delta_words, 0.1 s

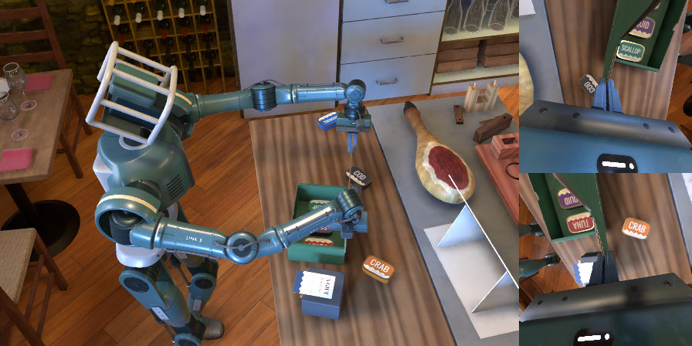R 171 1303 990, 3 96 26, 99 0 -13, 2. L 228 1305 1353, -4 97 -26, -99 0 16, 2. Base. Camera 2381, -5 72 69, 100 7 0

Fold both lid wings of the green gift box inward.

R left 2 cw 1 close 2 L left 1 away 1 ccw 1 close 2 B500500500
